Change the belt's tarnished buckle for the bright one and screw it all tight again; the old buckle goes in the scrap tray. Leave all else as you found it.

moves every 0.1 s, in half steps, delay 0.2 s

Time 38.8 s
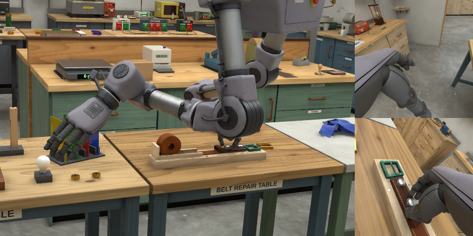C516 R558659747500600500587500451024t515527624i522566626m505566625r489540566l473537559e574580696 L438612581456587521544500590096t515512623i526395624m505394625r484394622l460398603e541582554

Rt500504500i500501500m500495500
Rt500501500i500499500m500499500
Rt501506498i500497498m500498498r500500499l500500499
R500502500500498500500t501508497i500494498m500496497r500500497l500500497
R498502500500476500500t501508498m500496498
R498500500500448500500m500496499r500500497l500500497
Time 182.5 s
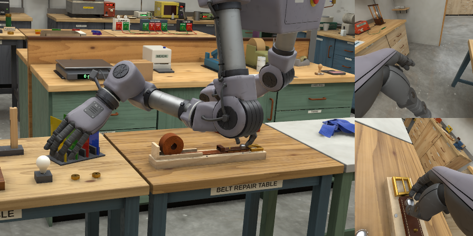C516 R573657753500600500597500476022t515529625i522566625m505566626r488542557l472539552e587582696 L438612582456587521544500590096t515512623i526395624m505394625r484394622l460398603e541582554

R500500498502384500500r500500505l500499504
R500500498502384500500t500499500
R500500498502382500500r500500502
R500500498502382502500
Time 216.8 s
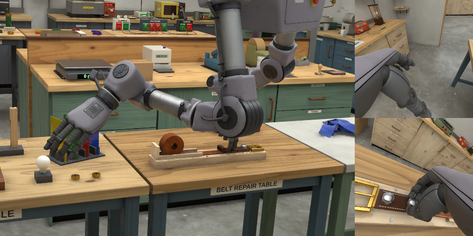C516 R562660747501600501494501400017t514531624i522561625m505564625r489540560l473538555e590576708 L438612582456587522545500590096t515512623i526395624m505394625r484394622l460398603e541582554

R502500498500616502500l500501498
R500502498502618502500t503511497r500501498l500501498
R500502500502616502500
R502504500502616500500
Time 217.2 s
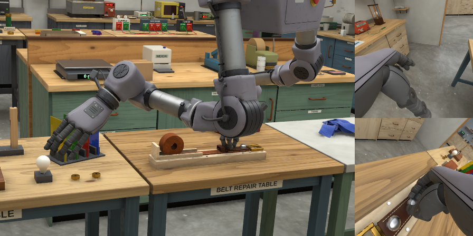C516 R562659747501600500424501436015t514532624i522560625m505565626r488541557l473539553e613573706 L438612582456587522545500590096t515512623i526395624m505394625r484394622l460398603e541582554

R502504500502614500500r500501499l500501499
R502504498502606500500
R500502498504600501500m500491496r500501500
R500500498504592501500
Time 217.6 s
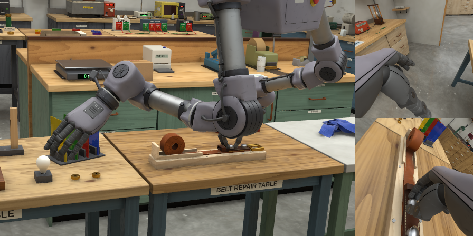C516 R562660746501600499402501519015t515532624i522560625m505565626r488542555l472540551e632572691 L438612582456587522545500590096t515512623i526395624m505394625r484394622l460398603e541582554

R498500498504590501500
R498500498502590500500
R496500499502592500500
R496502499502598498500
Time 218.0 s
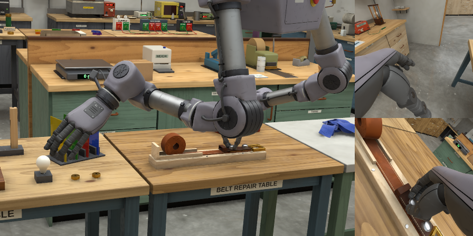C516 R561660746500600499433501574015t515532624i522560625m505564625r488543556l472540551e628578675 L438612582456587521544500590096t515512623i526395624m505394625r484394622l460398603e541582554

R498502500502604498500
R498500500502610498500
R498500500502616498500
R498500500502614498500
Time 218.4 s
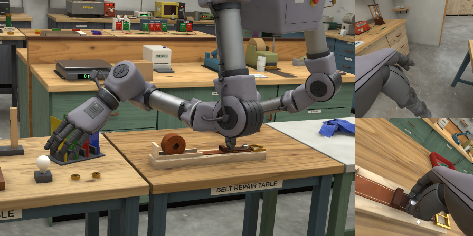C516 R561660747500600499490501599015t515532624i522560625m505564625r488543556l472540551e619582668 L438612582456587521544500590096t515512623i526395624m505394625r484394622l460398603e541582554

R498500498502618498500
R498500498500616498500
R497500495498618498500t500509497
R497500495498614498500
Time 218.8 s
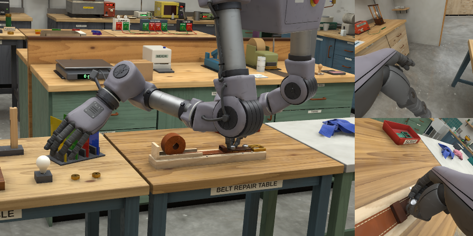C516 R561660747499600501566500575015t516533624i522561625m505565625r488543556l472540551e600586669 L438612582456587521544500590096t515512623i526395624m505394625r484394622l460398603e541582554

R497502495498618498500
R497502495498616500500
R497500493496608499500
R499500494496588499500
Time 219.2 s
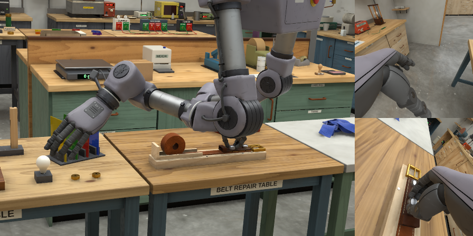C516 R561660748500600502600500503015t515533623i522561625m505565625r488543556l472540551e583585682 L438612582456587522545500590096t515512623i526395624m505394625r484394622l460398603e541582554

R499500496498560500500
R497500495498528500500
R497500495498508500500
hold
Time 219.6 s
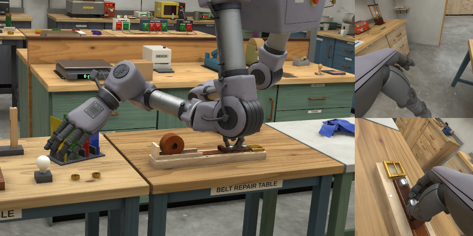C516 R562660748500600501587500451015t515532623i522560625m505564625r488543556l472540551e578581695 L438612582456587522545500590096t515512623i526395624m505394625r484394622l460398603e541582554

hold
R497498495t500505499i500497500m500496499
Rt499500500i500499500m500499500
R496496497t500499500i500501500m500501500
R496494497498494502500
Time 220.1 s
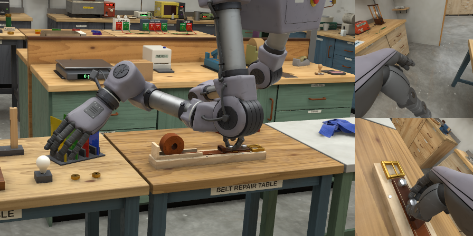C516 R562660748501600501586500449016t515531624i522561626m505564625r488543556l472540551e577580696 L438612582456587522544500590096t515512623i526395624m505394625r484394622l460398603e541582554

R496490497500472500500t500500499i500501499m500501499
R498490498500444500500t500499500m500501500
R499492496500414500500t500495500i501506500m500505500r500499502l500499501
R500496498500396500500i501507500m500504500r500499505l500499504
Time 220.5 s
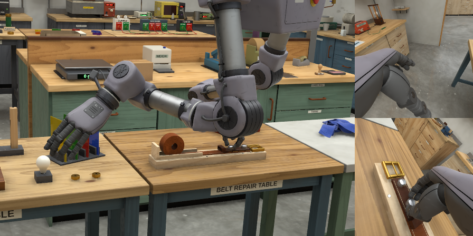C516 R561658747500600501590500456018t515531623i522562625m505565625r488543556l472540551e578581695 L438612582456587522544500590096t515512623i526395624m505394625r484394622l460398603e541582554

R500498498500388498500t500496501r500497506l500499504
R500500498500384498500t500497501i500503500r500498506l500499505
R500500498502384500500r500499505l500499504
R500500498502384500500l500499504
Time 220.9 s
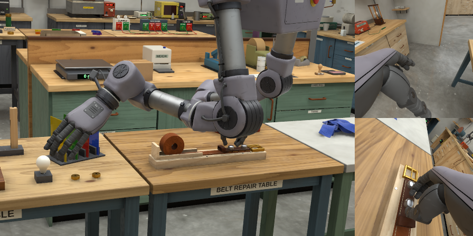C516 R561657747500600500597500522028t515526624i522568625m505569625r488541560l473539554e585585680 L438612582456587521544500590096t515512623i526395624m505394625r484394622l460398603e541582554

R500500500502384500500r500500502
R500500500502382500500
R502500498500384502500
R502498498500386502500
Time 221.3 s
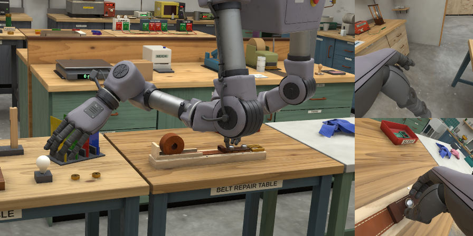C516 R561657746501600500550500586031t515524624i523570625m505569625r489540565l473538559e602586667 L438612582456587521544500590096t515512623i526395624m505394625r484394622l460398603e541582554

R502498500500386502500
R502498500502392502500
R502498500500398502500
R502500502500402502500
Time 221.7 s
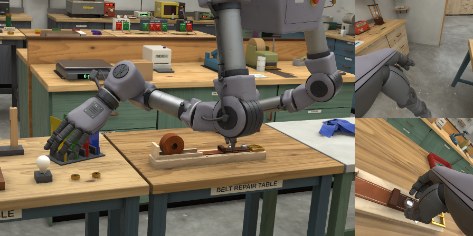C516 R561657746501600500472501596031t515524625i523570625m505569625r489540566l473538559e621581667 L438612582456587522545500590096t515512623i526395624m505394625r484394622l460398603e541582554

R501500504500406502500
R502500502498406502500
R500498502498406502500
R500496502498402500500
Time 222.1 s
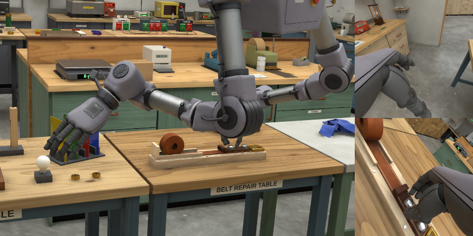C516 R561658746501600501417500555031t515524625i523570625m505569625r489540566l473538559e632575679 L438612582456587522545500590096t515512623i526395624m505394625r484394622l460398603e541582554

R500496502498396500500
R500496502496388501500
R497496504496384501500
R497496504498384500500
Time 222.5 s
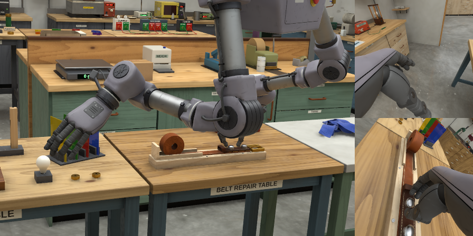C516 R562658746502600502401502490031t515524625i523570625m505569625r489540566l473538559e631570697 L438612582456587521544500590096t515512623i526395624m505394625r484394622l460398603e541582554

R498498502498386500500
R498498502496386499500
R498498502496386497500
R498502502499384496500
